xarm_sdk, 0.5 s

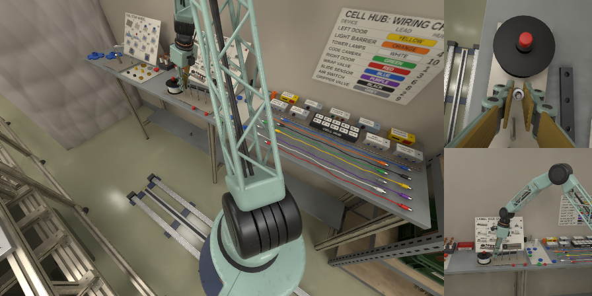R 763 -469 69, 26 0 -97, 1 -100 0, 16. Base. Camera 25 148 612, 37 -51 -77, -81 -59 0
arm.set_servo_cartesian([762.7, -468.9, 69.2, 180.0, -14.8, 0.8])
arm.set_gripper_position(76)
base.move(0.0, 0.0, 0.0)

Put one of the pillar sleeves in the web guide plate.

arm.set_servo_cartesian([762.5, -469.0, 66.2, 179.9, -14.9, 0.8])
arm.set_gripper_position(164)
base.move(0.2, 0.0, 0.0)
